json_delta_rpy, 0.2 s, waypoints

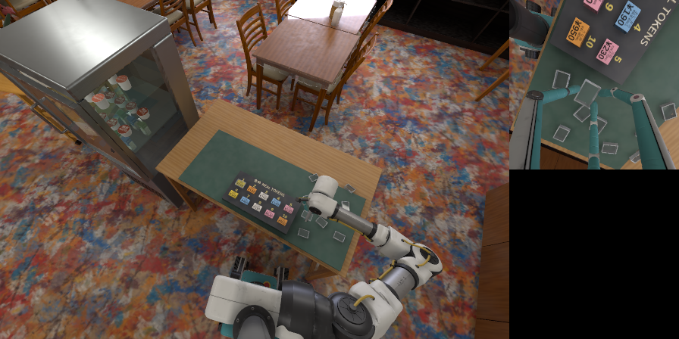R 435 -170 81, 0 0 -100, 96 -29 0, 32, tips 0 -38 201, 14 6 200, -12 6 200. Base. Camera 48 7 1128, 47 11 -88, 23 -97 0

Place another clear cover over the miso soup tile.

{"arm": {"position": {"x": 5.1, "y": 19.2, "z": 6.1}, "rotation": {"roll": -0.1, "pitch": 0.4, "yaw": 0.0}, "grip": 0.10, "thumb": {"thumb_x": 0.0, "thumb_y": 11.7, "thumb_z": -1.8}, "index": {"index_x": -7.8, "index_y": -8.9, "index_z": -3.5}, "middle": {"middle_x": 6.8, "middle_y": -8.9, "middle_z": -3.4}}, "base": {"forward": 0.0, "left": -0.7, "turn_left": 0.0}}
